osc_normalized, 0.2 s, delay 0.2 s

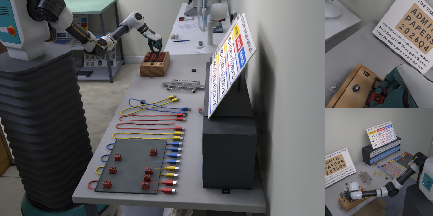R 587 -334 925, 0 1 -100, 38 -93 -1, 7, tips 15 31 124, 15 61 125, 7 45 63, -10 43 56, -22 42 51. Base. Camera -999 -1342 1570, 74 47 -48, 50 -86 -7

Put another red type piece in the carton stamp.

[0.000, 0.000, 0.000, 0.000, 0.000, 0.000, 0.73, -0.006, -0.029, 0.001, 0.001, 0.035, 0.001, 0.000, 0.000, 0.000, 0.000, 0.000, 0.000, 0.000, 0.000, 0.000, 0.000, 0.000, 0.000]
